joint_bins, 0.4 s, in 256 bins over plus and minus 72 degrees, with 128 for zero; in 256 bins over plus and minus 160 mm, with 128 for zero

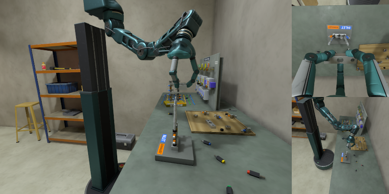R joints 25 54 62 -42 -107 -110, 552 -294 280, 0 0 -100, 36 93 0, 35, tips 0 -25 152, 22 13 152, -23 13 152. Torso joints 828. Base. Camera 627 -833 342, -37 91 -20, 93 37 -3

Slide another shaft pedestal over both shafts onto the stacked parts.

129 127 127 128 129 131 34 128 128 128 128 128 128 128 128 128 128 128 128 128
